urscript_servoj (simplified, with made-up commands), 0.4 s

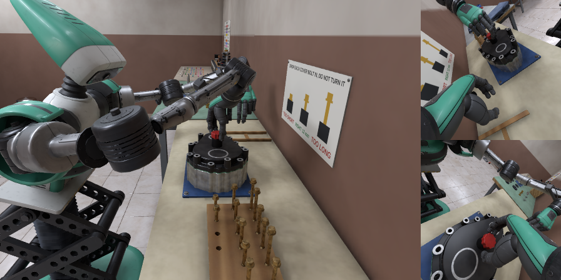R joints 123 30 -86 78 131 -84 -57, 538 -24 147, 1 -1 -100, -32 95 -1, 45, tips 15 17 124, 24 76 125, 7 77 125, -10 40 66, -22 39 60. L joints 105 32 -53 50 100 -104 -67, 647 225 118, -1 2 -100, 0 100 2, 30, tips 15 -24 124, 24 -69 125, 6 -69 125, -10 -40 66, -21 -39 60. Torso joints 113. Base. Camera 485 -762 429, 4 92 -38, 100 -4 1
right: servoj([2.1403, 0.5182, -1.4958, 1.3600, 2.2798, -1.4607, -0.9915])
right: rq_move(136)
right: set_thumb([0.015, 0.017, 0.124])
right: set_index([0.024, 0.076, 0.125])
right: set_middle([0.007, 0.077, 0.125])
right: set_ring([-0.010, 0.040, 0.066])
right: set_little([-0.022, 0.039, 0.060])
left: servoj([1.8302, 0.5639, -0.9331, 0.8651, 1.7481, -1.8069, -1.1734])
left: rq_move(176)
left: set_thumb([0.015, -0.024, 0.124])
left: set_index([0.024, -0.069, 0.125])
left: set_middle([0.006, -0.069, 0.125])
left: set_ring([-0.010, -0.040, 0.066])
left: set_little([-0.021, -0.039, 0.060])
set_torso([0.113])
set_base([0.000, 0.000, 0.0000])

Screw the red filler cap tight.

right: servoj([2.0988, 0.2062, -1.4589, 0.9257, 2.3101, -1.9606, -1.6696])
right: set_little([-0.021, 0.039, 0.059])
left: servoj([1.8257, 0.5612, -0.9347, 0.8596, 1.7472, -1.8044, -1.1777])
left: set_thumb([0.015, -0.025, 0.124])
left: set_ring([-0.010, -0.041, 0.066])
left: set_little([-0.021, -0.039, 0.059])
set_torso([0.115])
set_base([0.000, 0.000, 0.0004])
